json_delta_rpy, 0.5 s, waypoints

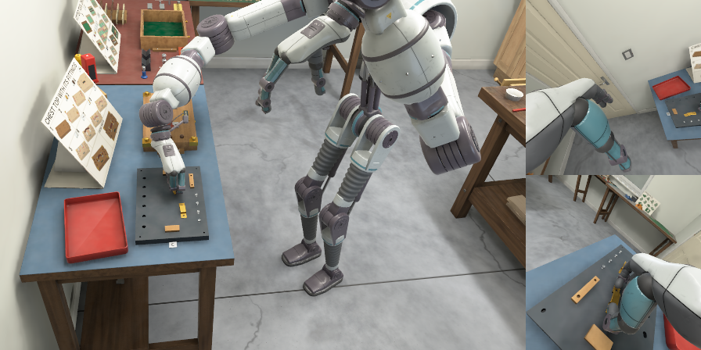R 735 -19 827, 0 0 -100, 10 100 0, 22, tips 24 29 134, 25 88 135, 8 55 93. L 646 428 1414, 0 0 -100, -100 0 0, 119, tips 21 14 152, 30 -130 154, 6 -130 154. Base. Camera 1180 1110 1906, -45 -63 -64, -86 51 10

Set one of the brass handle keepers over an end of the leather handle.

{"right": {"position": {"x": 0.3, "y": 0.0, "z": -0.1}, "rotation": {"roll": 0.1, "pitch": -0.1, "yaw": 0.0}, "grip": 0.12, "thumb": {"thumb_x": 0.0, "thumb_y": 5.0, "thumb_z": 0.0}, "index": {"index_x": 0.0, "index_y": -5.0, "index_z": 0.0}, "middle": {"middle_x": 0.0, "middle_y": 0.0, "middle_z": 0.1}}, "left": {"position": {"x": 0.1, "y": -0.2, "z": 0.0}}}
